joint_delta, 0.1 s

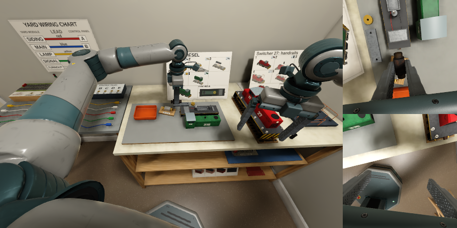R joints 99 44 -84 124 -78 96 -100, 486 -192 193, 0 0 -100, 0 -100 0, 128. L joints 90 35 -86 97 90 -93 -6, 635 175 118, 1 -1 -100, -93 -38 0, 23. Torso joints 639. Camera 132 26 565, 65 23 -73, 33 -94 0

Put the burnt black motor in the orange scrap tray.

R500500500500499500500500 L494593508562505493469477
